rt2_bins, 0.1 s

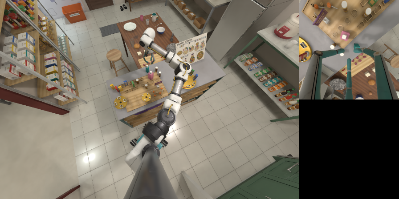R 504 -624 230, 0 -5 -100, 99 -17 1, 35, tips 0 -25 199, 21 12 199, -21 12 199. Base. Head -50 68. Camera 25 -58 1042, 24 -28 -93, -76 -65 0

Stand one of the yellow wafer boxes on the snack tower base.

0 144 165 128 129 126 123 204 128 128 128 128 128 128 128 128 128 128 128 128 128 128
